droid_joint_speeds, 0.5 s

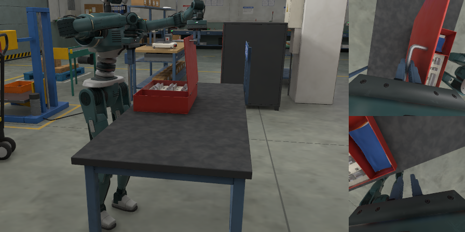R joints 100 65 -88 122 -80 98 -131, 370 -261 285, -1 -1 -100, 16 -99 1, 20. L joints 102 32 -82 78 102 -90 -24, 551 126 367, 11 -26 -96, -95 -32 -3, 10. Torso joints 501. Base. Camera 1369 -1664 503, -45 85 -28, 88 47 1

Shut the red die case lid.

[0.00, 0.00, 0.00, 0.00, 0.00, 0.00, 0.00, 0.82, 0.00, 0.16, 0.03, 0.59, -0.01, 0.07, 0.42, 0.94, 0.001, 0.000, 0.000, 0.000]
